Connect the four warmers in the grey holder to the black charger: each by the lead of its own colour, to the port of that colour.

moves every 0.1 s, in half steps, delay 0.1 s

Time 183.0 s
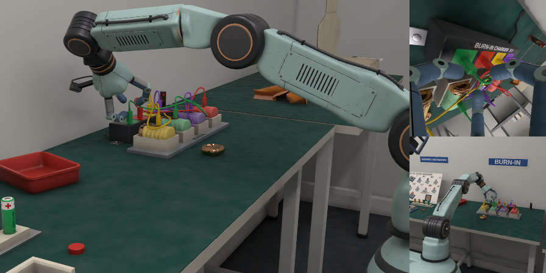C514 R457573596530575559535434566043t500471633i526515632m475515633e520524529

R510456475
R520446472
R531442473
R549446469
R565460467
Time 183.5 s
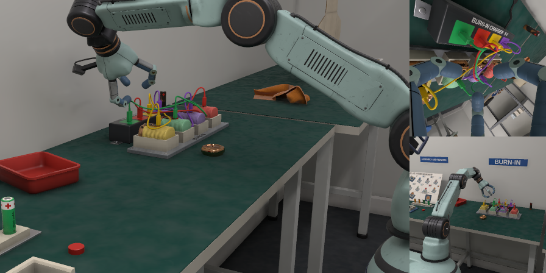C514 R463559590530575560535433566044t500470633i526515632m474515633e528508525

R572466468
R575468467
R573468466
R573468466
R572470468
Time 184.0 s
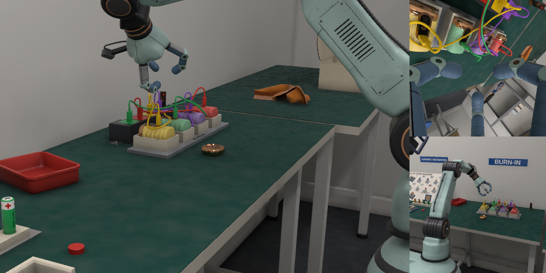C514 R482550580529575560535433566044t500470633i526515632m474515633e548487518

R575470467
R571472469
R565472470
R557476474
R547480479
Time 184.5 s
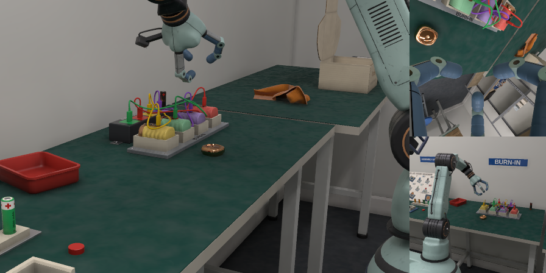C514 R501542572529575560535433566044t500470633i526515632m474515633e566476513

R528488488
hold
hold
R497500500500500500500
R500500500
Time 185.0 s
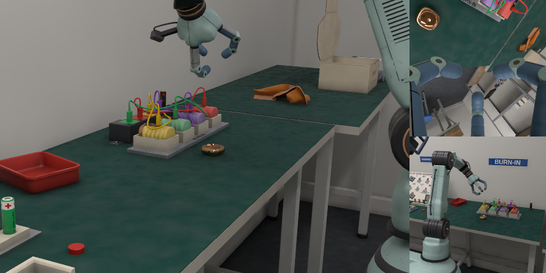C514 R506541570530575559535434566044t500470633i526515632m474515633e569475512

hold
hold
hold
hold
hold
